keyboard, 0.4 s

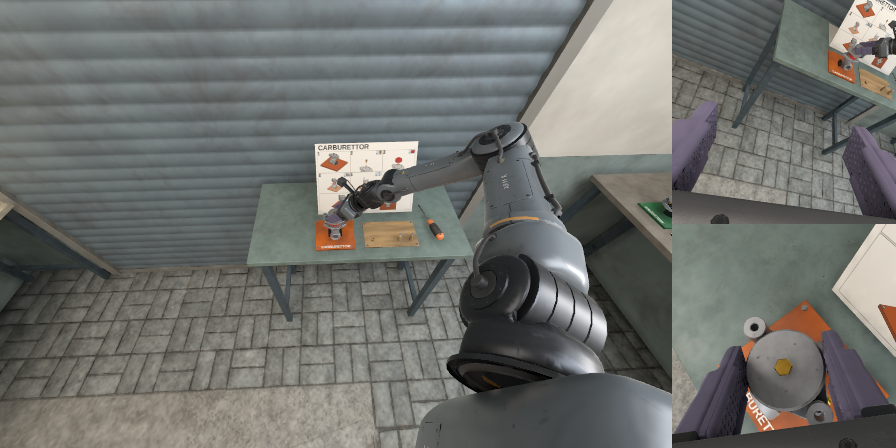R -6 720 612, -59 76 28, 44 0 90, 55. L -453 362 -135, 12 53 84, 95 -30 4, 94. Base. Head -65 52. Camera 861, 0 79 62, 100 0 0

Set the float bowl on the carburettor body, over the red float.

R> f20 w1 x5
